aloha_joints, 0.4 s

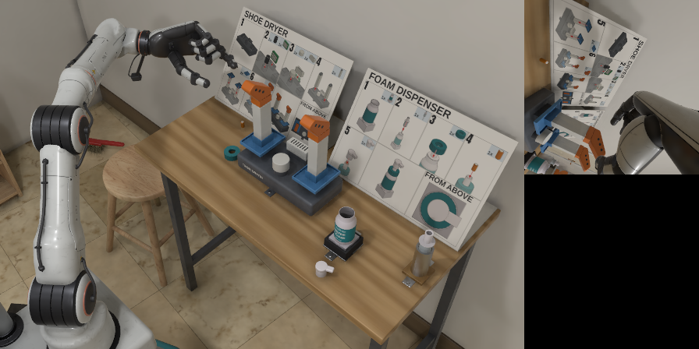R joints -40 35 67 -120 112 -16, 685 170 1074, 0 -98 -18, 100 -1 5, 49, tips 21 18 176, 22 115 178, 9 62 105, -14 57 93, -31 56 84. Torso joints 324. Base. Camera -96 -792 1966, 48 50 -72, 70 -72 -3
[-0.706, 0.604, 1.170, -2.087, 1.953, -0.274, 0.36, 0.021, 0.018, 0.176, 0.022, 0.115, 0.178, 0.009, 0.062, 0.105, -0.014, 0.057, 0.093, -0.031, 0.056, 0.084, 0.324, 0.000, 0.000, 0.000]

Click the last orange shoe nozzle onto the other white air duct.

[-0.709, 0.607, 1.163, -2.094, 1.965, -0.285, 0.35, 0.021, 0.019, 0.176, 0.022, 0.114, 0.178, 0.009, 0.062, 0.105, -0.014, 0.058, 0.093, -0.030, 0.056, 0.083, 0.324, 0.000, 0.000, 0.000]
